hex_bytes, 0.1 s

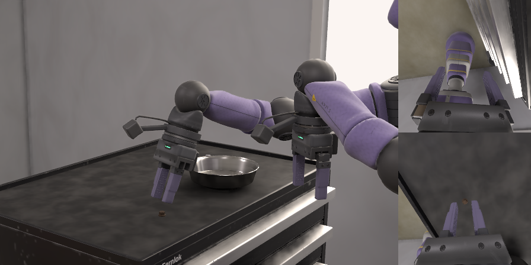R -59 359 1078, -28 93 -22, -62 0 79, 24. L 188 317 1010, 0 100 0, -32 0 95, 68. Camera 1359, 0 22 98, 100 -2 0

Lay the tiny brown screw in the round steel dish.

7E57FF86D800800800A40800800800800800800000
